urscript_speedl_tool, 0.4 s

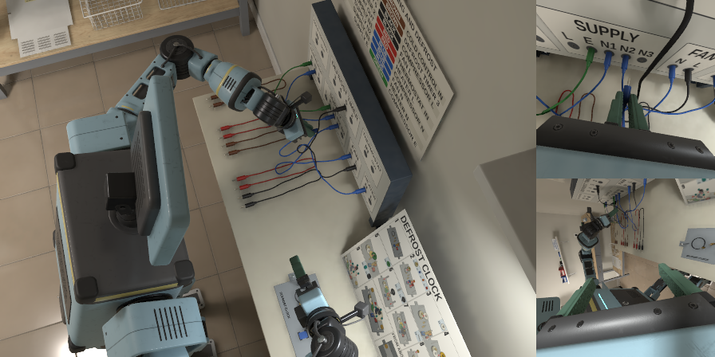R 57 1235 326, -23 55 81, 38 81 -45, 110. L 94 1474 842, 56 82 14, 25 -1 -97, 11. Base. Camera 1623, -2 91 42, 100 2 0

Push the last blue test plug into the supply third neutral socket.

speedl(in_tool([0.000, 0.000, 0.000, 0.00, 0.00, 0.00]), a=5) # right
rq_move(0) # right
speedl(in_tool([0.051, 0.050, 0.098, 0.03, 0.00, -0.08]), a=5) # left
rq_move(254) # left
set_base([0.000, 0.000, 0.000])
